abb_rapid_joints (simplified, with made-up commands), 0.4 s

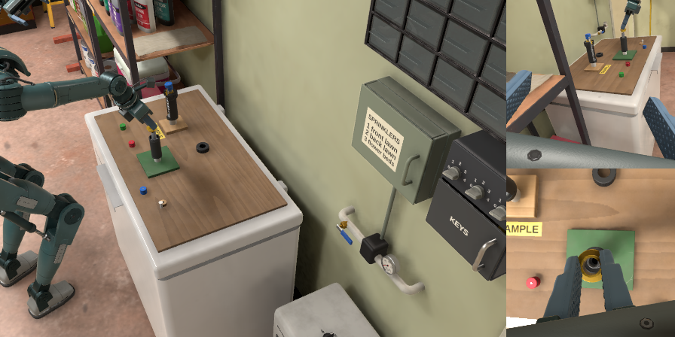R joints 48 121 -61 119 -82 46 13, 331 -532 174, 46 -7 -89, -15 -99 0, 19. L joints 25 38 7 98 -57 89 -78, 438 229 277, 7 -99 -7, -91 -4 -41, 110. Torso joints 340. Base. Camera -461 -1615 1142, 57 48 -66, 65 -76 1
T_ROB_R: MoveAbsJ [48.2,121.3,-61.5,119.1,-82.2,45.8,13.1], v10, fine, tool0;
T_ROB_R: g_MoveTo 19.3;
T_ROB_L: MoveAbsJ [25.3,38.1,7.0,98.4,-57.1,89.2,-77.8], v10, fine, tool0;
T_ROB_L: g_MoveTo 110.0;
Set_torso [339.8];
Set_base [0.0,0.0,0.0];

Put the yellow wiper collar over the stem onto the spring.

T_ROB_R: MoveAbsJ [46.3,119.1,-64.4,118.7,-86.4,41.5,15.6], v80, fine, tool0;
T_ROB_R: g_MoveTo 0.2;
T_ROB_L: MoveAbsJ [25.4,38.1,6.9,98.4,-57.1,89.2,-77.8], v10, fine, tool0;
